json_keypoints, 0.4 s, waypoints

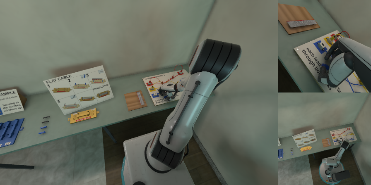R 474 -243 813, -2 -3 -100, 92 39 -3, 15, tips 25 40 155, 25 92 156, 9 62 105, -14 58 93, -31 56 84. Base. Camera 13 134 1580, 59 -18 -78, -29 -96 0
{"arm": {"points": [476.6, -239.5, 933.0, 457.9, -250.3, 813.7, 490.3, -236.5, 812.5], "thumb": [24.6, 40.5, 155.0], "index": [24.6, 92.3, 156.3], "middle": [8.9, 61.6, 104.8], "ring": [-14.3, 57.9, 93.1], "little": [-30.7, 56.4, 83.6]}, "base": [0.0, 0.0, 0.000]}

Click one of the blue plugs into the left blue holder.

{"arm": {"points": [476.3, -238.9, 938.8, 458.3, -250.5, 819.5, 490.5, -236.9, 818.4], "thumb": [24.1, 39.8, 155.2], "index": [23.8, 91.4, 156.7], "middle": [8.8, 61.8, 104.6], "ring": [-14.3, 57.1, 93.8], "little": [-29.7, 55.6, 83.7]}, "base": [-0.1, -0.4, 0.000]}
